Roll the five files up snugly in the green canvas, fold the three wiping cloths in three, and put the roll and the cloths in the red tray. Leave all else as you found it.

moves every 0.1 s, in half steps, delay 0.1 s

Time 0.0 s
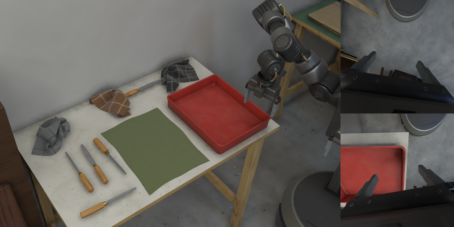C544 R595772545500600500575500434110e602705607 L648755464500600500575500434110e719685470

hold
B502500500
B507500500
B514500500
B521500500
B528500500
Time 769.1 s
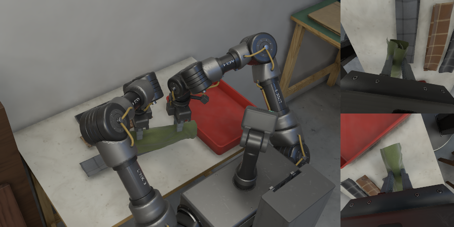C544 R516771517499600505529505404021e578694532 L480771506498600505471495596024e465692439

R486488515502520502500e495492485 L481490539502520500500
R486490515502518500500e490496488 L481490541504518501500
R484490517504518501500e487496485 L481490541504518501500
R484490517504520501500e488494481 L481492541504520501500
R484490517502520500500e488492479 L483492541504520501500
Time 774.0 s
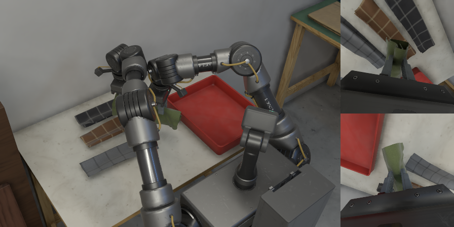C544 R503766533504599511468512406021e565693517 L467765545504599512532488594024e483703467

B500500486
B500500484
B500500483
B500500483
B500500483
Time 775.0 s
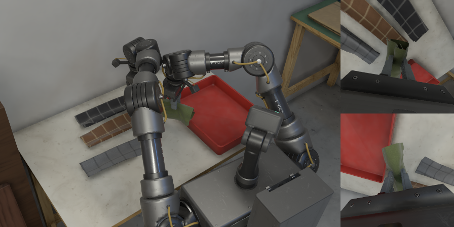C544 R515766540505599511457512410021e575693517 L481765556505599511543488589024e488703476

B500500491
B500500494
B500500496
B500500496
B500500488
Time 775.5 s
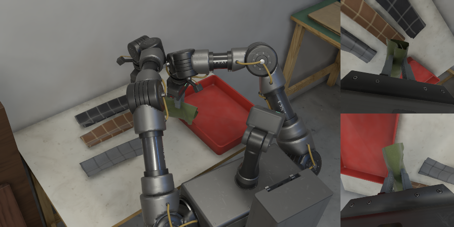C544 R518766542505599511455512412021e578693517 L485765559505599511545488588024e490703479

B500500474
R504498501 L504498501 B500500458
L506498501 B500500444
R506498501500502500500 B500500434
L504498499 B500500429
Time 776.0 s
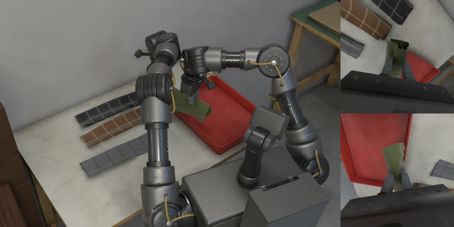C544 R535766548507599510443512419021e588693516 L504765569507599510557488581024e496703488

B500500428
L500498498500502500500 B500500430
B500500437
B500500447
L498498498500500500500 B500500461
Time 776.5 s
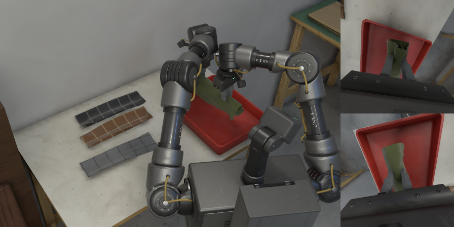C544 R567766553509599508424512436021e610693509 L542765581509599508576488564024e515703505

R496496499 L497498497 B500500475
L494498499
R496498499 L494498499
hold
R498498500
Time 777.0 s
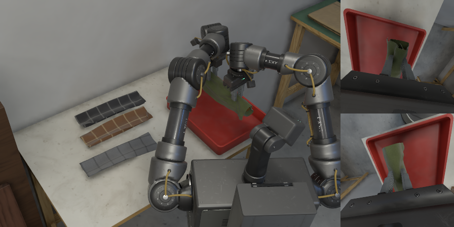C544 R574766553510599507421512441021e617693505 L551765583510599507580488559024e521703509

L500498498500500500500
hold
hold
hold
hold
hold
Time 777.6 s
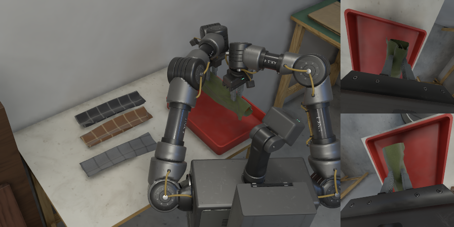C544 R573766553510599507421512440021e616693505 L551765583510599507579488560024e521703509

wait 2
R500502500502500498500 L500504500500500498500
R502508500503498497500 L502510500503500497500
R502516500505498495500 L502518500505500495500
R502522500508500492500 L500522500506500493500
R502526498508502490500 L500526500506500491500e450508511
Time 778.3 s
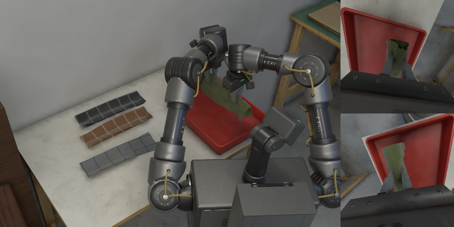C544 R574768554512599509422515440021e616693506 L551767583512599509579485560024e518703510

R502530500508500490500 L500530500508500490500
R500532500508500490500 L500532500508500490500
R500534500506500491500 L500532500508500490500
R498532498506500491500 L498530498508500490500
R497532495506500491500 L497530495506502491500
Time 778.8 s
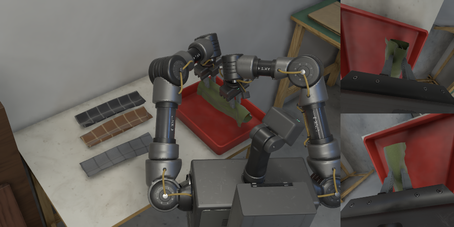C544 R574776554520597516423526441021e612696507 L551776583520597516577475559024e505705513

R494526492506500491500 L494526492506502493500
R492522492505500495500 L490522492505500495500
R488516489503500497500 L488514489503500497500
R486512489 L486510489
R485508486 L484506488
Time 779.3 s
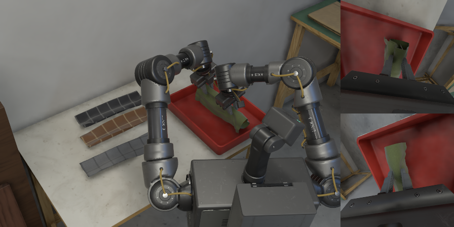C544 R572783552526595520425532442021e608699509 L549782582525595520575468557024e494707514

R485504486 L485504486
R485502486 L485502486
R485502486 L485502486
R485504486 L482502488
R485504486e487498493 L483502486
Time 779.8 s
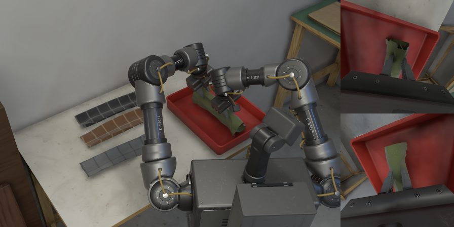C544 R568785549526594520425533443021e604700508 L545784578526595520576468557024e489707512

R485504486e487498493 L485502486
R485502486e489500493 L485502486
R485502486500500502500e491502496 L484504488
R484502488500500502497 L484504488500500502500
R486502489 L486502489
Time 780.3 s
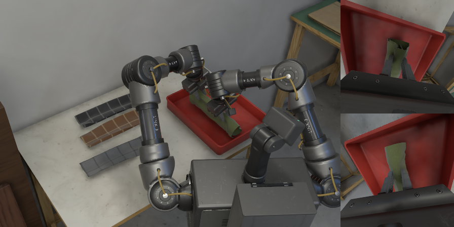C544 R564786546526595520425532443021e601700507 L541785575526595520576468557024e484706511

R488502489498500502500 L488502489
R492502492 L490502492
R493500494
L497498497
hold
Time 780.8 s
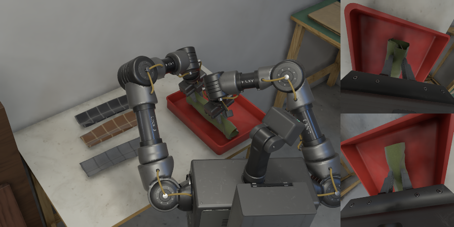C544 R561787544525595519425531442021e600701507 L538786573525595519576469557024e482706510

hold
hold
hold
hold
L502500500
hold
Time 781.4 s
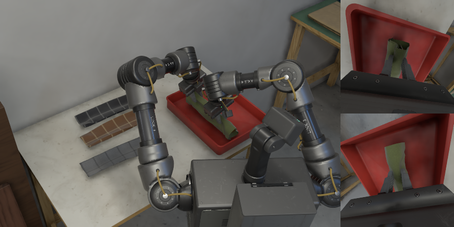C544 R561787544525595519425531442021e600701507 L538786573525595519576469557024e481706509

hold
L500498500500500500500
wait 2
R498500498 L498498498
R495500495 L495500497
R492502492 L491500494
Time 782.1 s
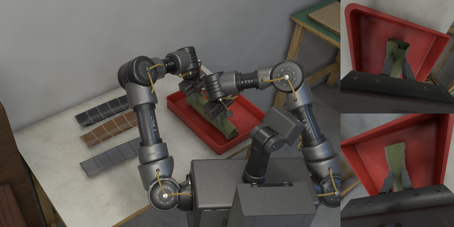C544 R561787544525595519424531442021e600701507 L538786573525595519576469557024e482706510

R490502492500500502500e498508508 L490502492500500502500
R488502489 L488502489497500503500
R487502487497500503500 L486504489497500503500
R487504487497500503500 L484504488497500503500
R485504486497500505500 L484504488497500503500
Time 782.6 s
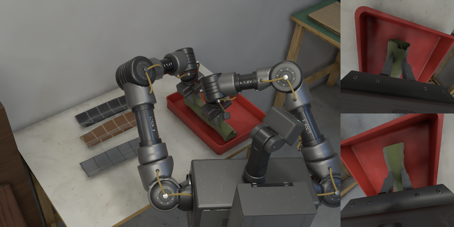C544 R558788541523596518424529442021e599702508 L535787571523596518576471558024e480706509

R485504486495500505500 L484502488497500505500e496502501
R486504489495500505500 L486502489496500507500e495506503
R486504489494500507500 L484504488494500507500e499506504
R487502487494500509500 L486504489494500507500e505504505
R487502487492500510500 L486504489494500509500
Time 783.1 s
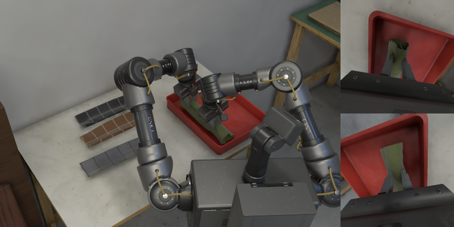C544 R554789538518597514423523441021e599703509 L531789568518597514578477559024e479706509

R488504489492500510500 L488504489493500511500
R490504492492500510500 L490504492492500510500
R492504492492500510500 L491504494492500510500
R495504495492500510500 L495504495492500510497
R497504495492500510500 L497504495493500513500e530502511
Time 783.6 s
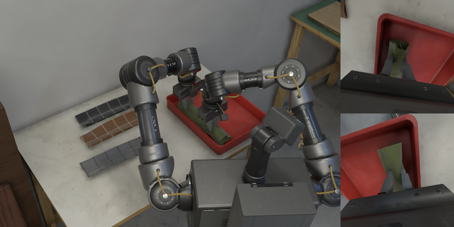C544 R551791536509599507421511440021e604705513 L529790566510599507579488560024e483706510

R497504497494500509500 L497504497493500511500
R498504498494500509500 L498504498494500509500
R498502498 L498502498494500507500e518506510
R500500498497500503500 L500500500
R500500500498500502500
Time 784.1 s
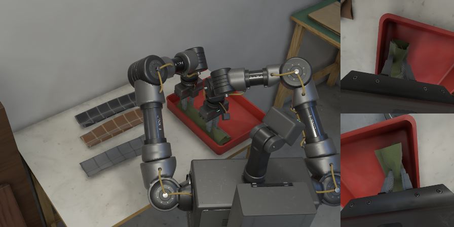C544 R551792536502600502421503439021e609707518 L528791565502600501580498561024e489707513

hold
hold
R500498498
hold
L500500500500500502500
R502502500500500502500 L502500500
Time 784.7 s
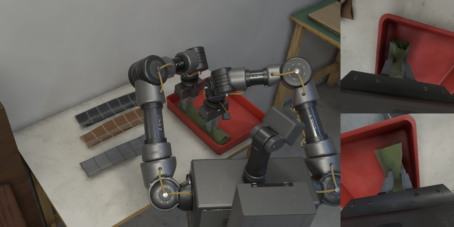C544 R551792536502600501421502439021e610707518 L528791565502600501580498560024e490707513

R504502501 L504502501500500502500
R505502503497500503500 L503502503498500502500
R503504503 L503502503
R503506503 L503502503
L502504500
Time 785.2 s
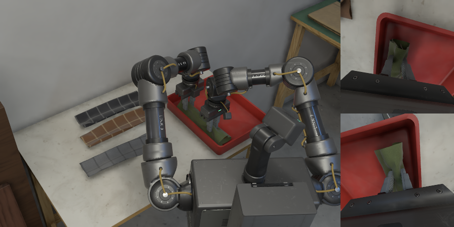C544 R552793536500600500421500439021e612708520 L529792566500600500580500561024e492708514

R502504500 L502504500
R502504500
hold
L500500500
hold
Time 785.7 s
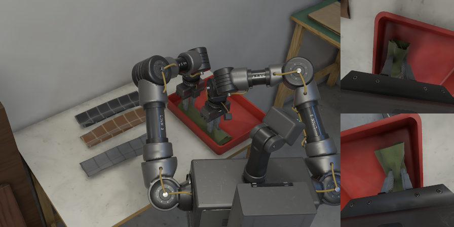C544 R552794536500600500421500439021e612709520 L529793566500600500580500561024e492708515

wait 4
R500500500500500500515 L500500500500500500504
R500500500500500500505
L500498500
R500498498500500500497
hold
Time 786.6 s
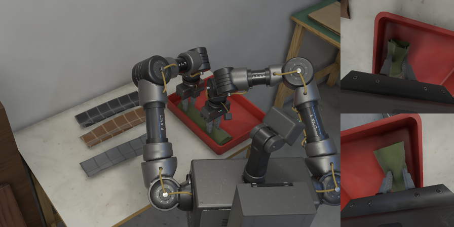C544 R552794537500600500421500439026e612709520 L529793566500600500580500561028e492708515

R500498500500500500496
R500500500500500500497
R500500500500500500497
R500500500500500500508 L500500500500500500506
R500498500 L500498500
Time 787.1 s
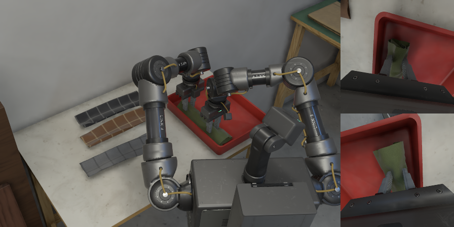C544 R552793536500600500421500439029e612709520 L529793566500600500580500561028e492708515

R500496500500500500511 L500496500500500500508
R500490498 L500490500
R500484498500500500503 L500482500500500500504
R502474498 L500474500
R502466498 L500468500
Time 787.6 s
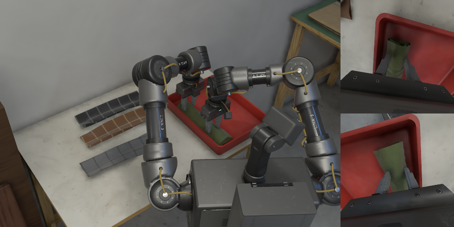C544 R552792536500600500421500439039e612708519 L529791566500600500580500561040e493707514

R500462498 L498462502
R500460498 L495460503
R503462497500496500500 L492460506
R503462497502492500500 L490464508
R502466498500488500500 L488466510
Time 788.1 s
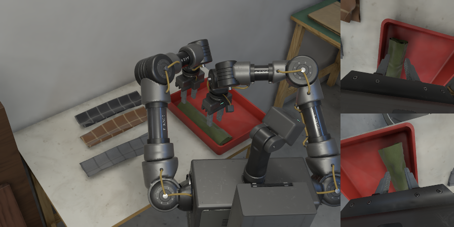C544 R552782536500600500421500438039e613703515 L528782567500600500580500561040e495703511

R500470498500488500500 L488472510
R500478498500490500500 L490478508
R500486498500494500500 L492484506
R500492500
hold
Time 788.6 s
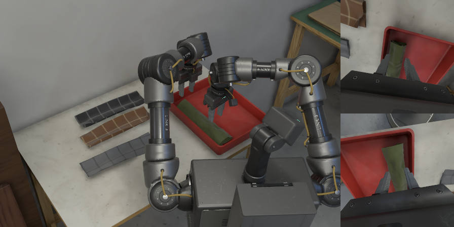C544 R553776535500600500427500432039e613699512 L525775569500600500580500561040e498701509

R500500500 L498500500
hold
hold
L500500500
hold
R500502500e499494506 L500502500e498490502
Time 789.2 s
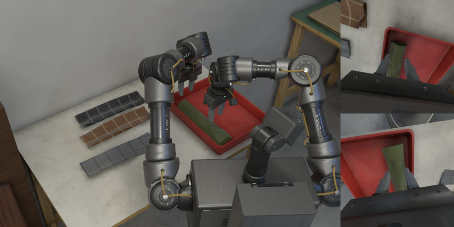C544 R553775535500600500427500432039e613699512 L525775569500600500580500561040e498701509

Re500490510 Le493484505
Re501486515 Le488482508
Re500486516 Le485484511
Re500484518 Le485480513
Re500482520 Le484478515
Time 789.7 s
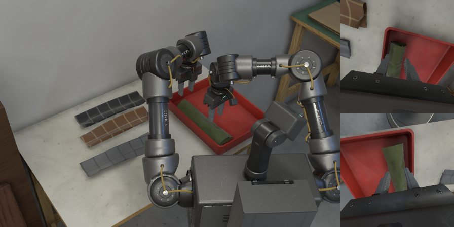C544 R553776535500600500427500432039e613697514 L525775569500600500580500561040e496698510

Re499480522 Le484478515
Re499480522 Le486478515
Re498482520 Le486478515
Re498482520 Le488478516
Re496482518 Le488478516
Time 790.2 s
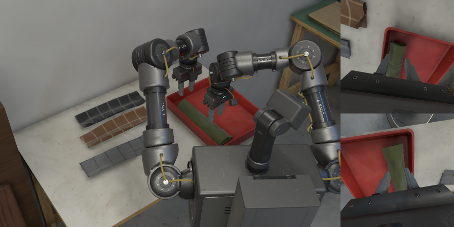C544 R553776535500600500427500432039e613692519 L525775569500600500580500561040e493692514

Re496482518 Le491478514
Re496482518 Le491480514
Re495484515 L500498500e493482513
R500498500e495486511 Le495486511
Re496490507 Le496490507
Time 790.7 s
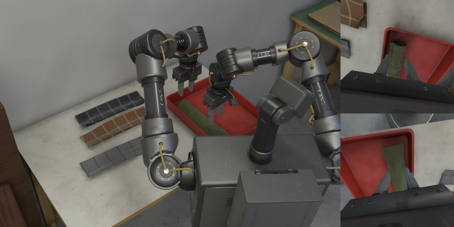C544 R553776535500600500427500432039e612687524 L525775569500600500580500561040e491687518

hold
Re499496504 Le500496502
hold
hold
hold
